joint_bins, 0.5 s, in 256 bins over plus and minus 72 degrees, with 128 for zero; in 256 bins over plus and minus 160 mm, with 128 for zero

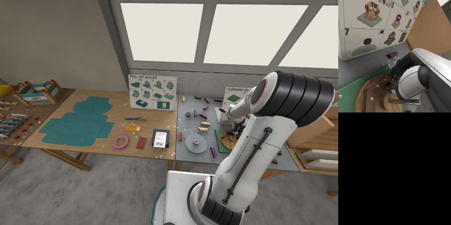R joints 22 23 123 -83 39 90, 491 -299 58, -20 -9 -98, 44 -90 -1, 17, tips 21 47 176, 33 85 178, 9 86 178, -14 61 79, -31 59 72. Torso joints 576. Base. Camera 19 162 799, 65 6 -76, 9 -100 0

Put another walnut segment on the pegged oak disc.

128 128 128 128 128 128 37 126 116 131 129 135 130 129 134 130 128 128 128 128 128 128 128 128 128 128
